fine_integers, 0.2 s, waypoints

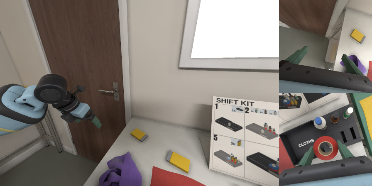R 374 -435 135, 26 -4 -96, -16 -99 0, 70. L 493 370 150, 42 1 -91, 1 -100 0, 110. Base. Head 19 20. Camera 234 30 423, 89 31 -34, 33 -95 0
37353,-43534,13461,30851,-2499,4199,6967,49254,37017,15022,-30623,-155,-6809,11000,0,0,0,3331,3498

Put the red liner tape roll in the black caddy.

36649,-45479,11421,30868,-2583,4174,5990,49289,37031,14997,-30678,-265,-6674,11000,-44,31,-2,3331,3500
